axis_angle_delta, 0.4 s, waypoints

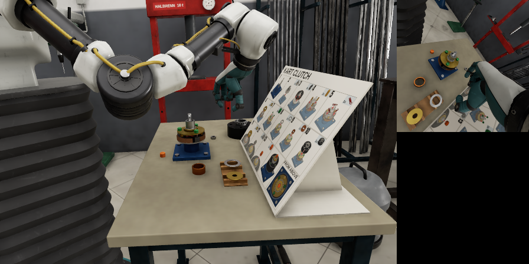R 442 -344 1016, 0 0 -100, 14 99 0, 34, tips 15 13 111, 15 80 111, 7 43 74, -10 41 65, -21 39 60. Base. Camera -19 -849 1185, 55 77 -32, 81 -59 -5

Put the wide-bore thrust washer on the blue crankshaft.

position: 0.5 -0.5 -0.4; rotation: 0.70 0.70 -0.15 0.4; gripper: 3.4; thumb: 0.1 0.0 0.0; index: 0.0 0.0 0.0; middle: 0.0 0.0 0.0; ring: 0.0 0.0 0.0; little: 0.0 0.0 0.0
base: 0.0 0.0 0.0
